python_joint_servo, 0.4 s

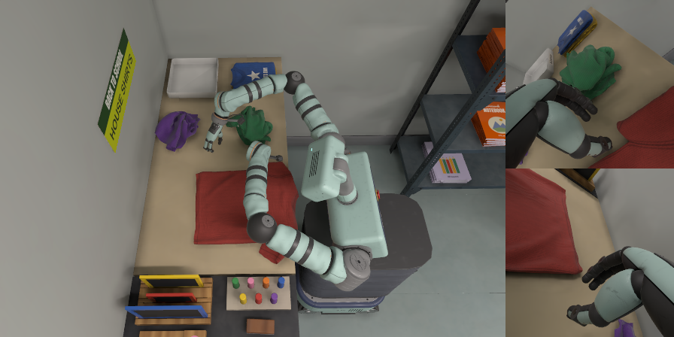R joints 101 94 -70 98 136 -69 -3, 589 -305 907, 0 0 -100, 67 75 0, 33, tips 13 16 105, 18 62 105, 4 62 105. L joints 135 15 -84 83 115 -53 34, 419 -254 897, 0 0 -100, -17 99 0, 33, tips 13 -16 105, 18 -62 105, 4 -62 105. Torso joints 89. Base. Camera 424 539 2129, 1 -52 -86, -100 0 -1
right.servo_j([1.756, 1.633, -1.220, 1.715, 2.371, -1.204, -0.057])
right.gripper.move(0.033)
right.move_thumb(0.013, 0.016, 0.105)
right.move_index(0.018, 0.062, 0.105)
right.move_middle(0.004, 0.062, 0.105)
left.servo_j([2.350, 0.269, -1.464, 1.456, 2.016, -0.933, 0.586])
left.gripper.move(0.033)
left.move_thumb(0.013, -0.016, 0.105)
left.move_index(0.018, -0.062, 0.105)
left.move_middle(0.004, -0.062, 0.105)
torso.move(0.089)
base.move(0.000, 0.000, 0.000)

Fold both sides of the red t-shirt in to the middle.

right.servo_j([1.755, 1.580, -1.210, 1.674, 2.389, -1.229, -0.092])
left.servo_j([2.351, 0.266, -1.462, 1.470, 2.011, -0.929, 0.591])
left.move_thumb(0.013, -0.017, 0.105)
